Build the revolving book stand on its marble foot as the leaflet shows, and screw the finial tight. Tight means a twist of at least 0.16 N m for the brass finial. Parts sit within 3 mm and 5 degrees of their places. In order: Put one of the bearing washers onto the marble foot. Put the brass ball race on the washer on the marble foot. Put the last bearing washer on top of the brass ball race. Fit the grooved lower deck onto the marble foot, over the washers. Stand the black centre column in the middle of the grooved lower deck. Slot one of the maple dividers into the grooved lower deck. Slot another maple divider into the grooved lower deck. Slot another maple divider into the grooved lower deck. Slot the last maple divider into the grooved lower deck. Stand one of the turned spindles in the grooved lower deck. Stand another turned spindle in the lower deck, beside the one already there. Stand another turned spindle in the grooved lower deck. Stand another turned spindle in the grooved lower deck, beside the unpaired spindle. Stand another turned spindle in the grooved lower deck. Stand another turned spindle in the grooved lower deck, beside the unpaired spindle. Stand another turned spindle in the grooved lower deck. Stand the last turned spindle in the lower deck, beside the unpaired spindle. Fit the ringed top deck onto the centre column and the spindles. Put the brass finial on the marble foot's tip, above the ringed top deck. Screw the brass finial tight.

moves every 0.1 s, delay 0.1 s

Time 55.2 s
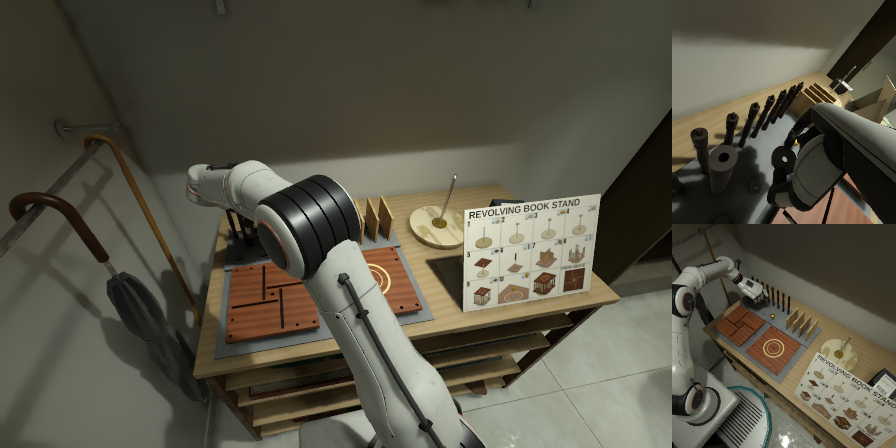C543 R452656413492599512586501550026t524533655i524597657m509564589r486560580l469559572e494557311

R554484507500505499500
R552485507500505499500
R553485507500505499500
R553486507500506499500
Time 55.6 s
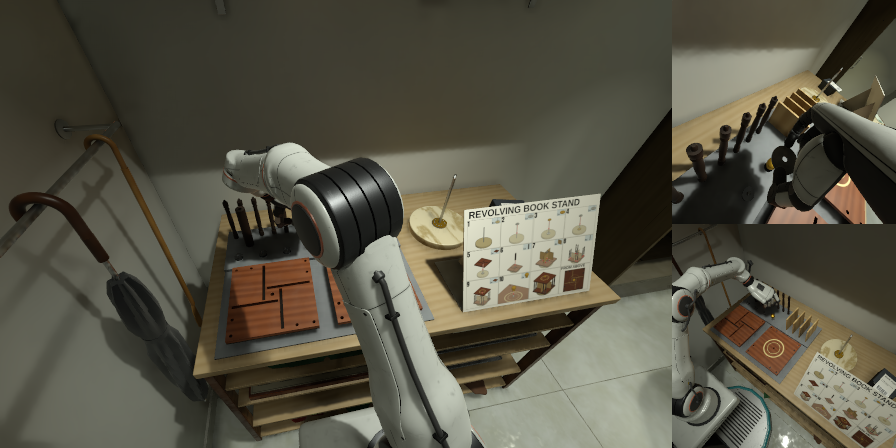C543 R474649416493599512590501544026t524533655i524597657m509564589r486560580l469559572e505551308

R554485507500506499500
R553486506500506499500
R553486506500507499500
R554486507500507499500
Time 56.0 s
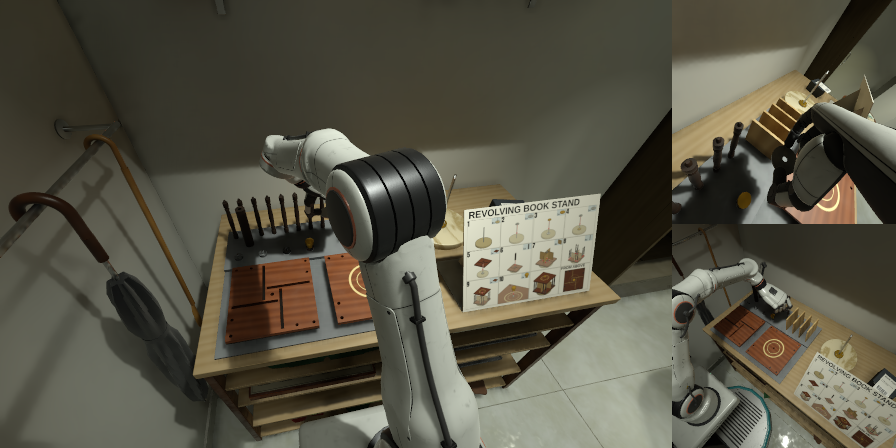C543 R497644419494599513593501537026t524533655i524597657m509564589r486560580l469559572e514547306

R553486507500507499500
R553486507501507499500
R552487507501507499500
R554487508500507499500
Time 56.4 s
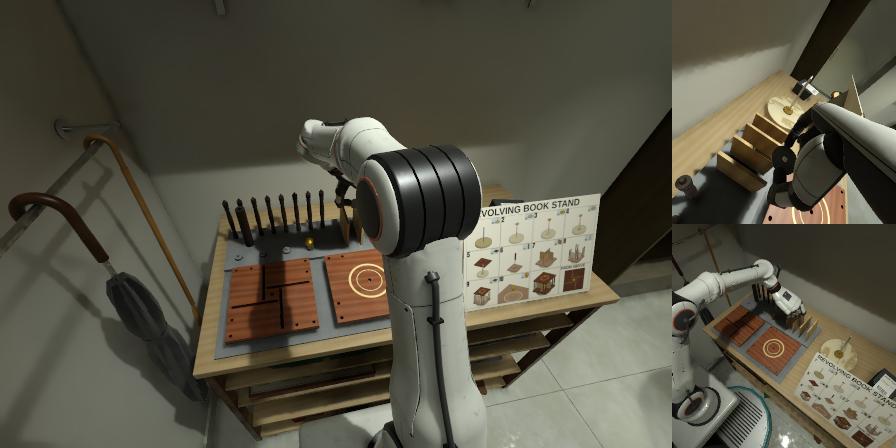C543 R520638423495599513596501527026t524533655i524597657m509564589r486560580l469559572e521545306

R554487508500506499500
R553487508500506499500
R553488508500506499500
R553488509501506499500
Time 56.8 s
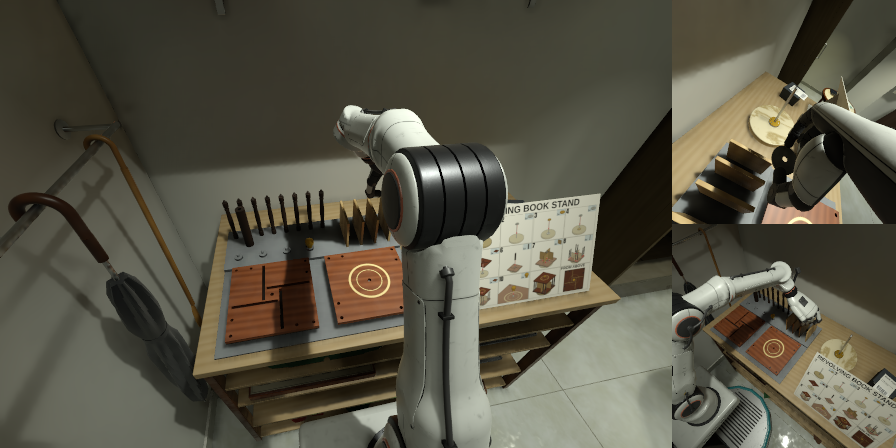C543 R544633427497599513598501518026t524533655i524597657m509564589r486560580l469559572e528545308

R553488509501505499500
R552488509500505499500
R552490510500505499500
R553490511501504499500
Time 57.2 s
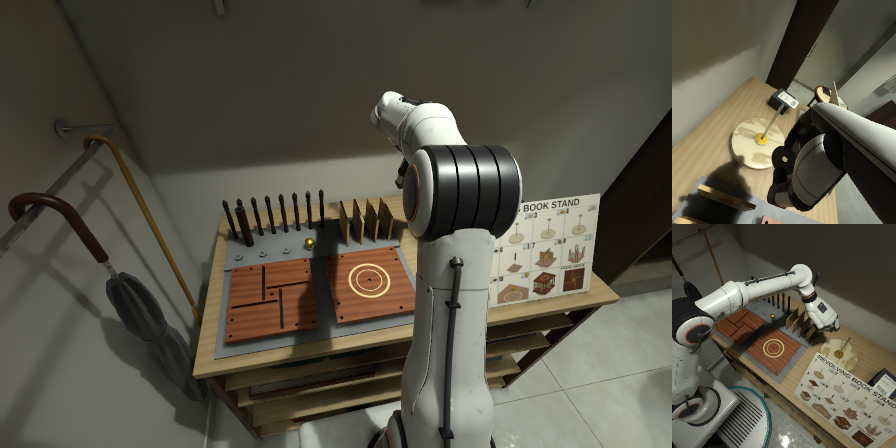C543 R567628431498599513599501510026t524533655i524597657m509564589r486560580l469559572e534548312

R551490509501504499500
R548489508501504499500
R540490506501503499500
R529492504
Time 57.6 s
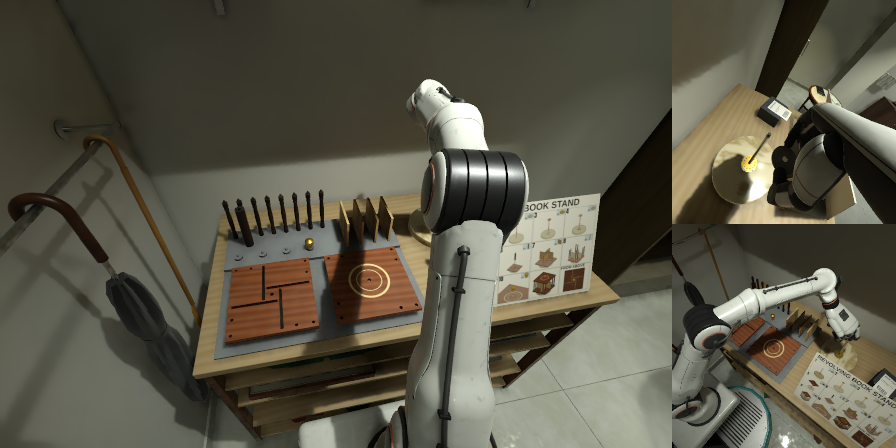C543 R589624436498599513600501504026t524533655i524597657m509564589r486560580l469559572e541553319

R517494502501501499500
R506497500
hold
hold
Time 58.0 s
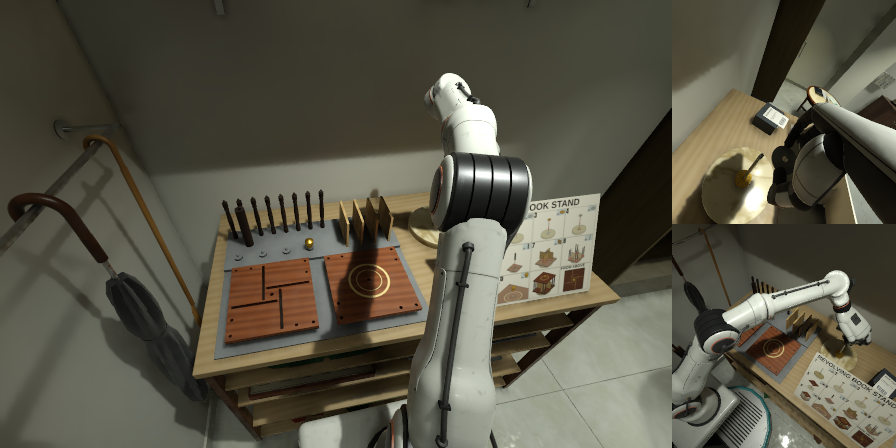C543 R598622437499599513600501502026t524533655i524597657m509564589r486560580l469559572e545555321

hold
hold
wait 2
R499499498
hold
